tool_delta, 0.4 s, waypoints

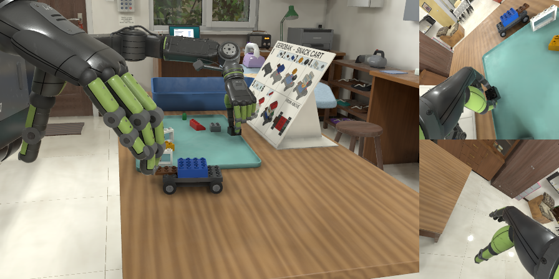R -110 134 366, 1 100 0, 100 -1 -4, 96, tips 15 -12 123, 21 106 124, 4 106 125, -13 107 122, -28 104 102. L 79 333 1145, 0 100 0, -31 0 95, 15, tips 15 -24 124, 15 -65 125, 7 -44 72, -10 -40 63, -21 -39 57. Base. Camera 1180, 1 31 95, 100 -2 0

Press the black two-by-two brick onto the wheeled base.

R499500500501500500500t500500500 L546416468500500509485t501483496i502516495m500500496r500500495l500500497 B500500500
